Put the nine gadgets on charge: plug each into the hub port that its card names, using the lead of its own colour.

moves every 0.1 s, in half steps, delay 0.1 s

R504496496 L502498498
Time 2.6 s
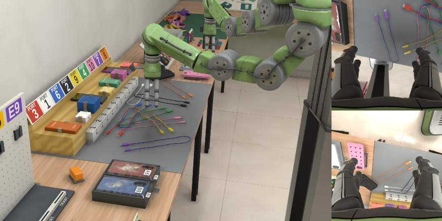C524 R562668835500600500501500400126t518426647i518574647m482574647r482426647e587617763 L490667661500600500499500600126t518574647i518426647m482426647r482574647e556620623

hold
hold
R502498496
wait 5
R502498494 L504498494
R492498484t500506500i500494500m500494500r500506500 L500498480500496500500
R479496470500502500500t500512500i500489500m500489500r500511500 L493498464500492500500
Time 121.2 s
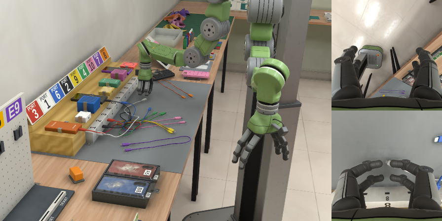C524 R478716788500600500474500403016t518483631i518516630m482516630r482484630e539648742 L573659529500600500407500462126t518574647i518426647m482426647r482574647e582618602

R500488498500552500500
R500488498500562500500
R500490496500568500500
R498488494500570500500
R498490492500570500500
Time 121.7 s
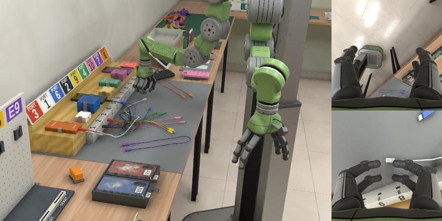C524 R477712787500600500432500426022t518481631i518519630m482519630r482481630e539648741 L573659529500600500407500462126t518574647i518426647m482426647r482574647e582618602

R498492492500570500500
R496496492500570500500
R496498492500570500500
R496500490500572500500
R496500490500570500500
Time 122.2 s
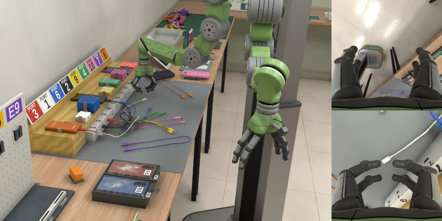C524 R476711784501600500401501487022t518481631i518519630m482519630r482481630e539648741 L573659529500600500407500462126t518574647i518426647m482426647r482574647e582618602

R496500490500566500500
R498502490500562500500
R498506490500554500500
R498508494500544502500
R498510496500528502500
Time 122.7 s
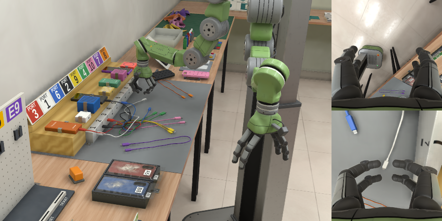C524 R475712782501600500407501537022t518481631i518519630m482519630r482481630e539649740 L573659529500600500407500462126t518574647i518426647m482426647r482574647e582618602

R500512498500516500500
R502508498
hold
hold
R498504498500512502500
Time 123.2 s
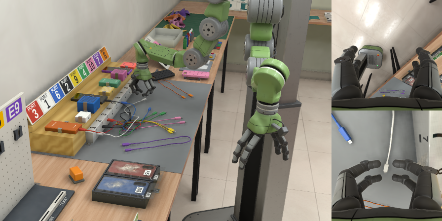C524 R474714781501600500414501551022t518481631i518519630m482519630r482481630e539649740 L573659529500600500407500462126t518574647i518426647m482426647r482574647e582618602

R496510496500526502500
R498514496500530502500
R498518498500524502500
R500526498500514500500
R502530500
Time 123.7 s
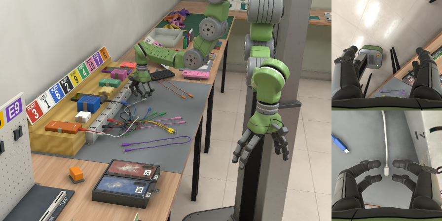C524 R473717780500600500424500565022t518481631i518519630m482519630r482481630e539649740 L573659529500600500407500462126t518574647i518426647m482426647r482574647e582618602

R502526502
R502520502500500502500
R502512502
R504508500
hold
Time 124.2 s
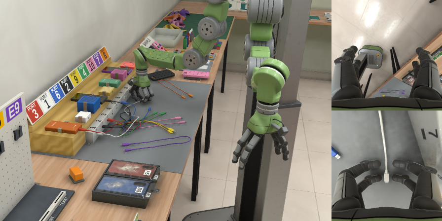C524 R473723780500600500426500567022t518481631i518519630m482519630r482481630e538649740 L573659529500600500407500462126t518574647i518426647m482426647r482574647e582618602

R502502500
Rt500504500i500498500m500497500r500503500
Rt500506500i500495500m500495500r500505500
hold
Rt500504500i500495500m500495500r500505500
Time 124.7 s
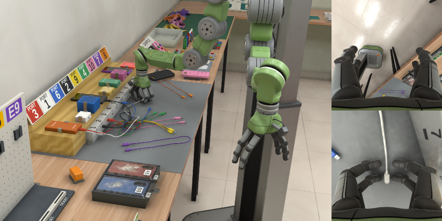C524 R473723780499600500426500567017t518484630i518518630m482517630r482483630e538649740 L573659529500600500407500462126t518574647i518426647m482426647r482574647e582618602

Ri500495500m500495500r500505500
Rt500502500i500495500m500495500
Rt500503500i500495500m500501500r500499500
Rt500503500i500495500m500501500r500499500
Rt500504500i500495500
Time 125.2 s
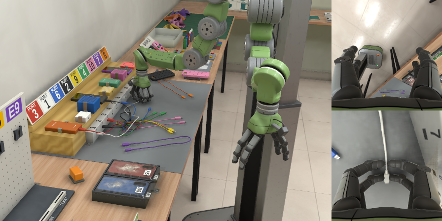C524 R473723780499600500426499567005t518489630i518511630m482512631r482487631e538649740 L573659529500600500407500462126t518574647i518426647m482426647r482574647e582618602

Rt500504500i500495500
Rt500504500i500495500
Rt500504500i500495500
Rt500503497i500494496m500494497r500506497
Rt500512491i500481486m500481489r500519489
